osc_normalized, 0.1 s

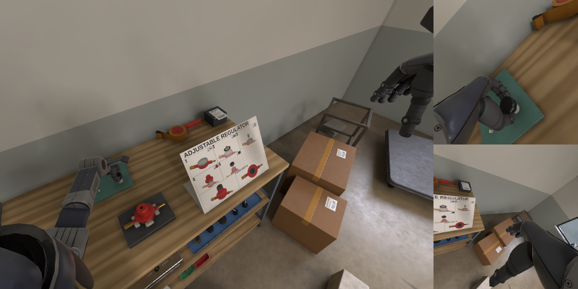R 481 -255 577, 0 0 -100, 100 0 0, 96, tips 15 -12 123, 21 106 124, 4 106 125, -13 107 122, -28 104 102. L 525 600 59, 0 0 -100, -80 -60 0, 34, tips 16 -23 124, 24 -71 125, 6 -72 125, -10 -40 61, -21 -40 54. Base. Head 12 44. Camera 115 18 780, 70 15 -70, 21 -98 0

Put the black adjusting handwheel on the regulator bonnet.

[0.000, 0.000, 0.000, 0.000, 0.000, 0.000, -1.00, 0.000, 0.000, 0.000, 0.000, 0.000, 0.000, 0.000, 0.000, 0.000, 0.000, 0.000, 0.000, 0.000, 0.000, 0.000, -0.030, -0.051, 0.081, -0.001, 0.000, 0.086, 0.60, 0.000, 0.000, 0.000, 0.000, 0.000, 0.000, 0.000, 0.000, 0.000, 0.000, 0.000, 0.000, 0.000, 0.000, 0.000, 0.000, 0.000, 0.000, 0.000, 0.000]
